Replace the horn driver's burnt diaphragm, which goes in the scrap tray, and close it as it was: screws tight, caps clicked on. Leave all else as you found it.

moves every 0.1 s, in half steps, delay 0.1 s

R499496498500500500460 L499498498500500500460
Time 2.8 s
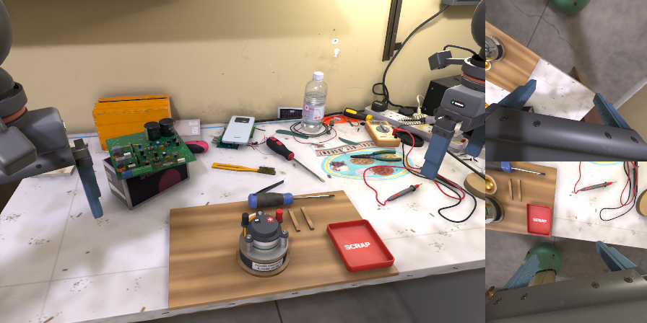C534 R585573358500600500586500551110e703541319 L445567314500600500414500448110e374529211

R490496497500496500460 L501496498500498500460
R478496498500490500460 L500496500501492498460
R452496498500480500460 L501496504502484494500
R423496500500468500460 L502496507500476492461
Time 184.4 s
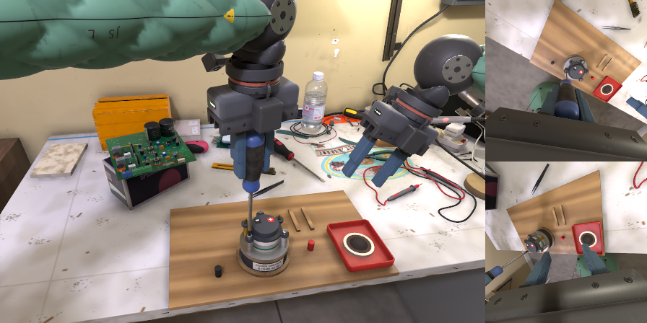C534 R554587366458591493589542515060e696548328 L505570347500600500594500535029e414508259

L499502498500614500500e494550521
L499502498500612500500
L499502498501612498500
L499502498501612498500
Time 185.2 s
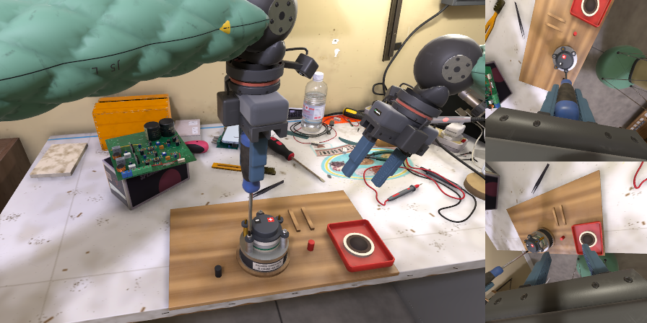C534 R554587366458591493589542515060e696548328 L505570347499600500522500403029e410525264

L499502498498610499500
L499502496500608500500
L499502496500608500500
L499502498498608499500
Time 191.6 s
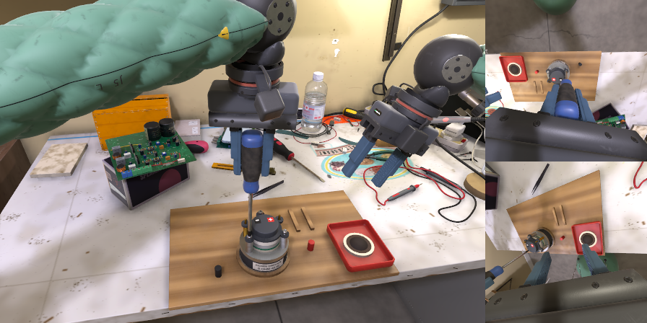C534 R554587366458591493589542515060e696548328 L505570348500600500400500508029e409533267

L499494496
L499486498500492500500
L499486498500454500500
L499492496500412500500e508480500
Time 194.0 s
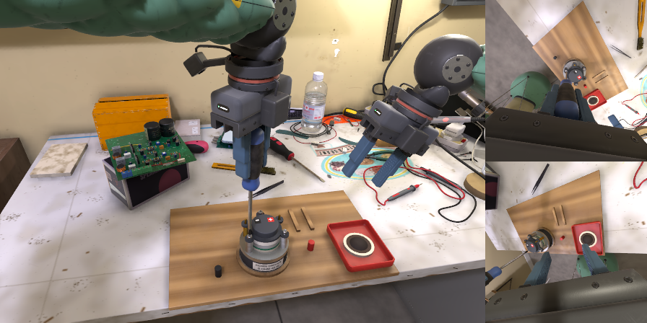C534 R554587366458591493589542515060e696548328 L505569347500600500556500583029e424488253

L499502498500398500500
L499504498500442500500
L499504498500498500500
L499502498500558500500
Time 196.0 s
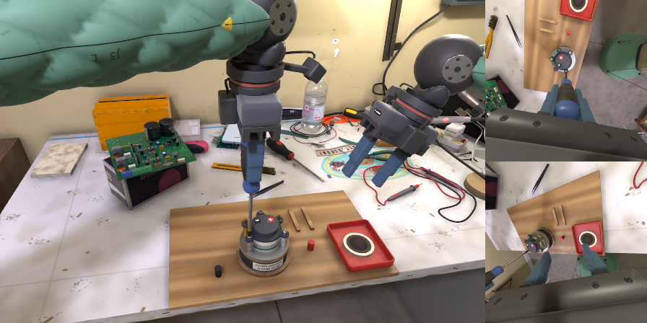C534 R554587366458591493589542515060e696548328 L505570348499600500504500400029e411518262

L499502498498614499500
L499502498498612499500e501544519
L499502498498616499500
L499502496500614500500
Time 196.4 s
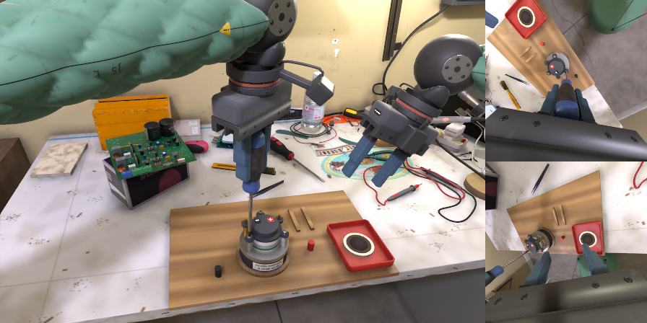C534 R554587366458591493589542515060e696548328 L505570348500600500428500431029e410526265

L499502496500608500500e502538515
L499502498498590499500
L499502498498550499500
L499502498500516500500
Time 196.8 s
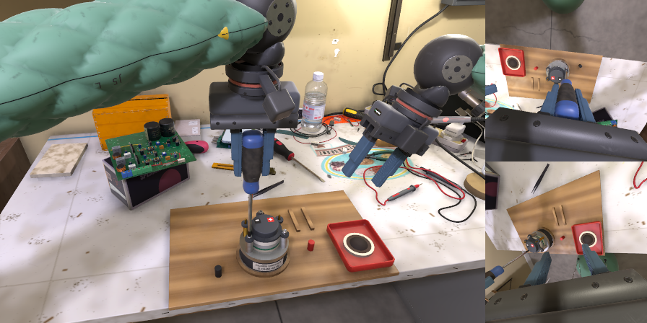C534 R554587366458591493589542515060e696547328 L505570348500600500400500502029e409532266

hold
hold
L499494496
L499486496500492500500
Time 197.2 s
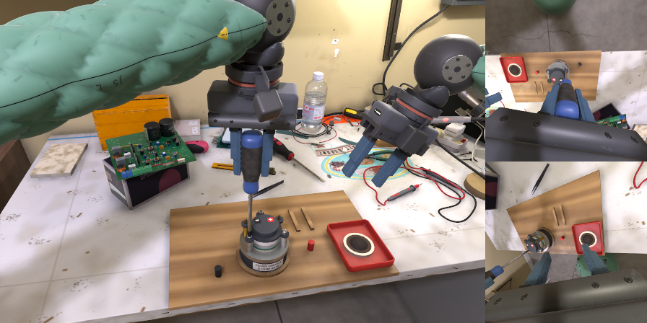C534 R554587366458591493589542515060e696548328 L505570348500600500400500509029e409533266

L499486498500454500500
L499492498500412500500e510478501
L499494496500390500500e507472496
L499494496500388500500
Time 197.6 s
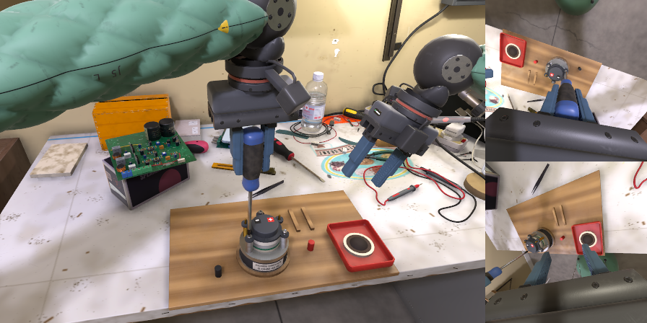C534 R554587366458591493589542515060e696548328 L505569348500600500406500465029e410529266

L499496498500386500500
L499498498500390500500e509472497
L499496498502390499500
L499496496502388501500
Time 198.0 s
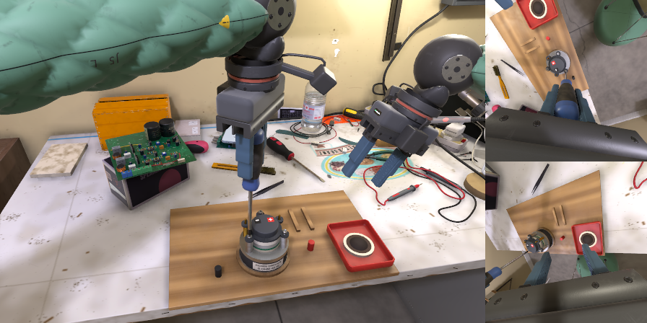C534 R554587366458591493589542515060e696548328 L505569348500600499465499406029e411522263

L499496496500388500500e513470498
L501496498500388500500
L501496498502390501500e518464497
L501498496502388501500
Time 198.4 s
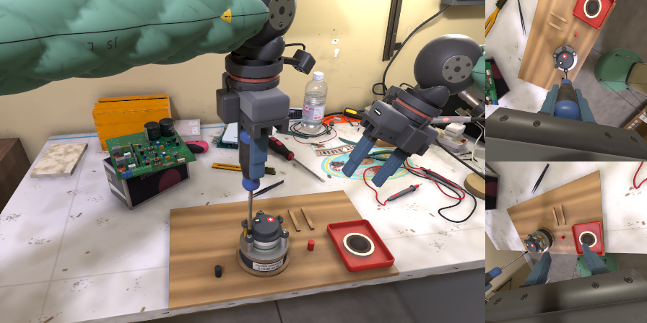C534 R554587366458591493589542515060e696548328 L505569347500600500547500412029e412514261

L499494496500388500500
L499496498501388498500e522462496
L499496498500386500500
L501496496500386500500
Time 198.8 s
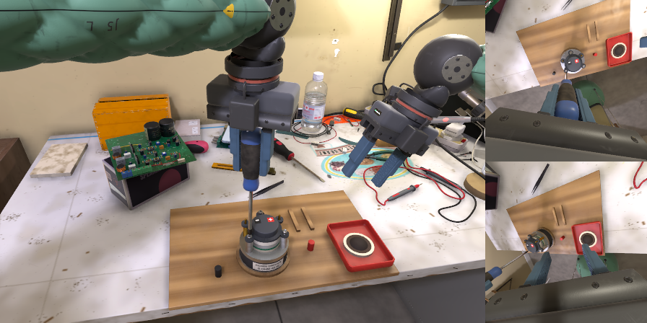C534 R554587366458591493589542515060e696548328 L505569347500600500598500478029e415504258

L501496498502388501500
L498496499502384501500e533454493
L499496498500382500500
L499496496500384500500
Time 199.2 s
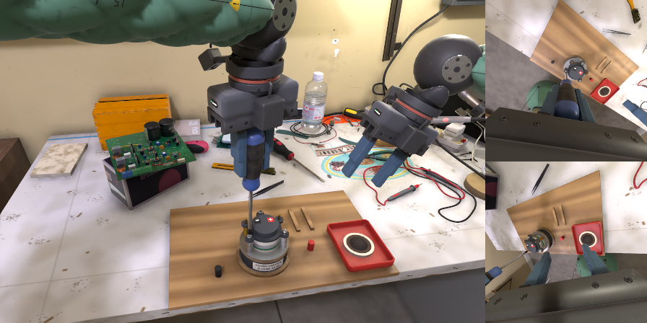C534 R554587366458591493589542515060e696548328 L505569348500600500580500560029e421493255

L499498498500382500500e545452495
L499502498500382500500
L499502498500396500500
L499504498500440500500
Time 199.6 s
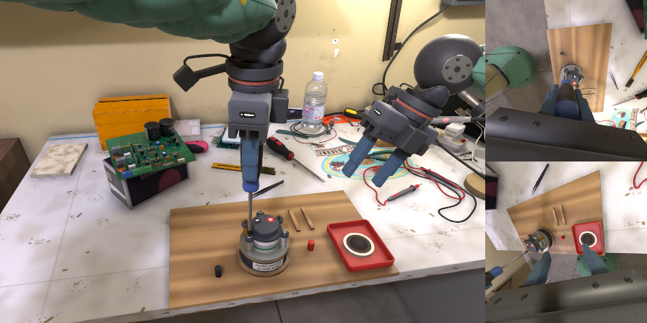C534 R554587366458591493589542515060e696548328 L505570347500600500504500600029e429481251

L499502498500498500500
L499502498500558500500
L499502498500600500500
L499502498501614498500e462566530
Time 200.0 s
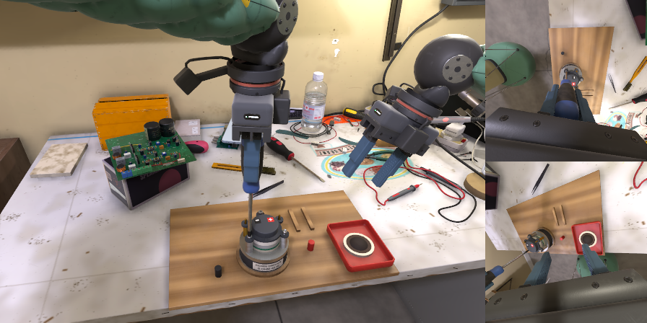C534 R554587366458591493589542515060e695548328 L505570348499600500517500598029e430481251

L499502496501620498500
L501502496501622498500
L499502496501620498500
L499502496499616498500e477564529
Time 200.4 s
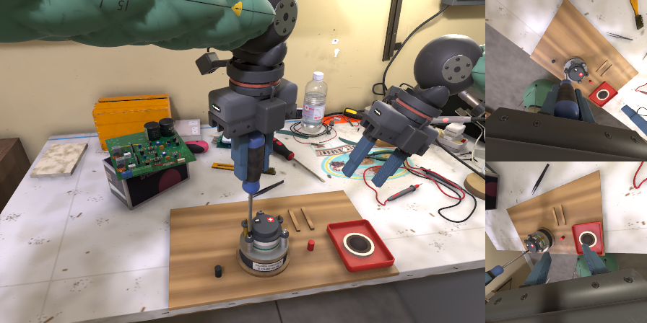C534 R554587366458591493589542515060e696548328 L505570348499600500588501548029e421493255

L499502498499614498500
L501502496500612500500
L499502496500616500500
L499502496499614498500e487558523
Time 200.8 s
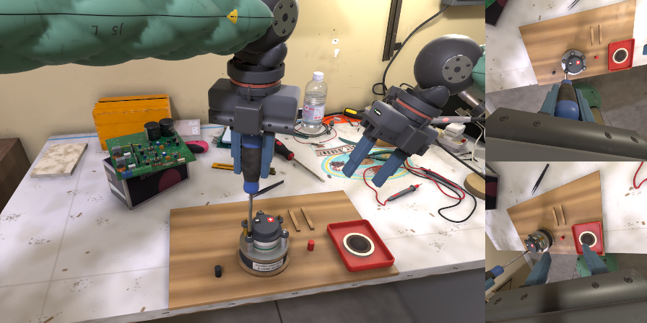C534 R554587366458591493589542515060e696548328 L505570347499600501594501465029e416504258

L499502498499612498500
L499502496498616499500
L499502496498614499500e493552523
L499502496498612499500
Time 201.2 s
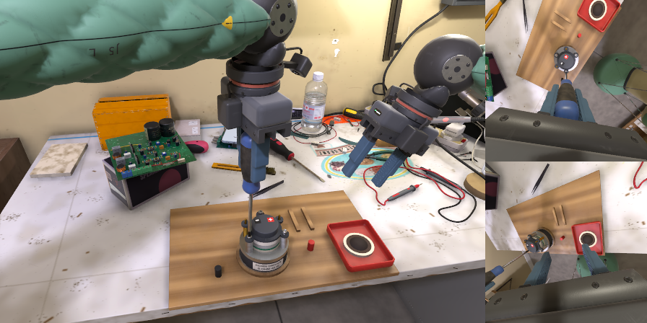C534 R554587366458591493589542515060e696548328 L505570347500600501536501407029e412514261

L499502496498616499500
L499502498498616499500e498548520
L499502498498612499500
L499502496500614500500
